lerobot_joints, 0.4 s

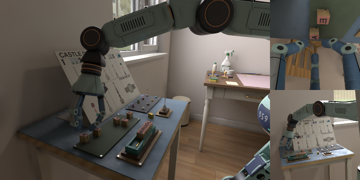R joints -8 70 32 22 64 -137, 705 185 64, 9 37 -93, -73 66 19, 31, tips 0 -23 147, 20 12 147, -20 12 147. Torso joints 283. Camera 513 582 296, 10 -95 -28, -99 -10 1
{"j1.pos": -7.5, "j2.pos": 69.9, "j3.pos": 31.9, "j4.pos": 21.8, "j5.pos": 64.4, "j6.pos": -137.1, "grip.pos": 22, "thumb_x.pos": 0.0, "thumb_y.pos": -23.5, "thumb_z.pos": 146.6, "index_x.pos": 20.3, "index_y.pos": 12.4, "index_z.pos": 146.8, "middle_x.pos": -20.3, "middle_y.pos": 11.7, "middle_z.pos": 146.7, "t1.pos": 283.0}

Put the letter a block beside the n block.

{"j1.pos": -7.6, "j2.pos": 72.8, "j3.pos": 29.2, "j4.pos": 21.9, "j5.pos": 64.2, "j6.pos": -137.2, "grip.pos": 22, "thumb_x.pos": 0.0, "thumb_y.pos": -23.4, "thumb_z.pos": 146.5, "index_x.pos": 20.4, "index_y.pos": 12.4, "index_z.pos": 146.7, "middle_x.pos": -19.8, "middle_y.pos": 11.3, "middle_z.pos": 146.1, "t1.pos": 283.0}
